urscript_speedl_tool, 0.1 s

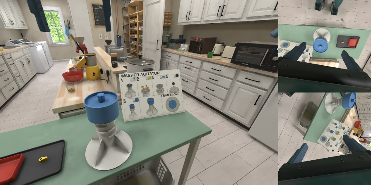R 365 39 289, -53 78 35, -77 -61 19, 110. L -126 -10 275, 0 100 0, -97 0 -25, 110. Base. Camera 501, 0 47 88, 100 0 0

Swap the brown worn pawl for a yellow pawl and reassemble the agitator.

speedl(in_tool([0.027, 0.018, 0.024, -0.44, 0.11, 0.13]), a=5) # right
rq_move(0) # right
speedl(in_tool([0.000, 0.000, 0.000, 0.00, 0.00, 0.00]), a=5) # left
rq_move(0) # left
set_base([0.000, 0.000, 0.00])
